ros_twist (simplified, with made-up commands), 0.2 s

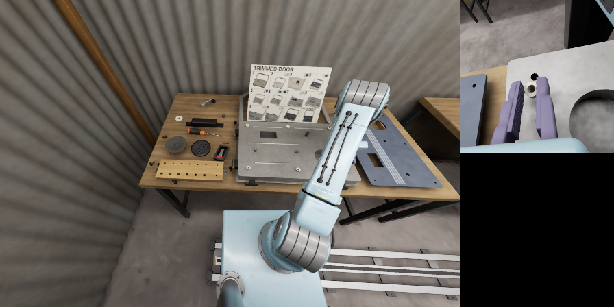R 370 -329 100, -91 3 -42, 4 100 0, 16. Base. Head 0 55. Camera 12 185 665, 57 0 -82, 0 -100 0

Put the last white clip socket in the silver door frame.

twist: {linear: {x: -0.053, y: 0.005, z: -0.007}, angular: {x: 0.00, y: 0.00, z: 0.00}}
gripper: {position: 0.000}
cmd_vel: {linear: {x: 0.000, y: 0.000}, angular: {z: 0.00}}
head: {pan: 0.00, tilt: 0.00}
